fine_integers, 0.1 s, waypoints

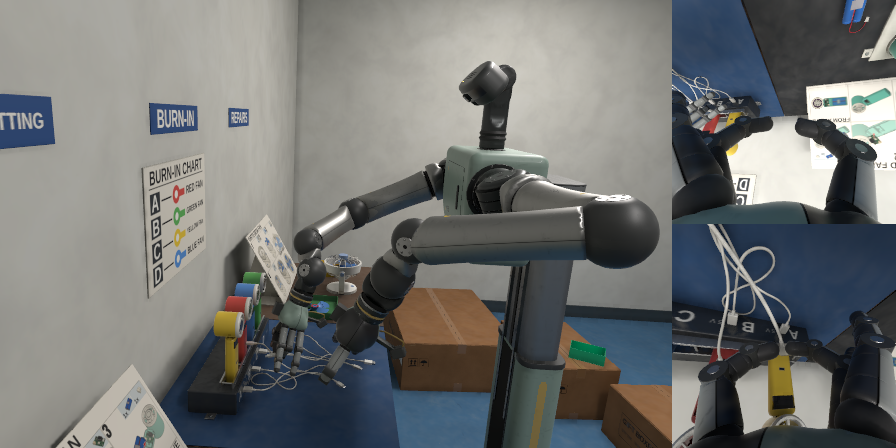R 571 115 113, 34 22 -92, -43 90 5, 6, tips 0 -14 130, 23 79 145, 0 9 131, -23 83 143. L 426 418 252, 44 -12 -89, 26 97 0, 23, tips 0 21 129, 23 -102 129, 0 -19 131, -23 -101 131. Base. Camera 403 1210 724, 3 -97 -23, -100 -4 5
57084,11450,11308,-5891,26808,1978,551,0,-1417,12966,2303,7897,14482,0,904,13091,-2303,8343,14343,42565,41765,25249,3477,26454,-902,2260,0,2113,12884,2303,-10212,12924,0,-1917,13052,-2303,-10052,13108,0,0,0

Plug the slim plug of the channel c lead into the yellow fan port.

59954,13533,11310,-2728,27262,1145,0,0,-315,12250,2303,7753,14557,0,-884,11895,-2303,8866,13961,42571,41772,25217,3460,26444,-911,2259,0,2120,12887,2303,-10174,12977,0,-1916,13043,-2303,-10315,12850,14,6,5
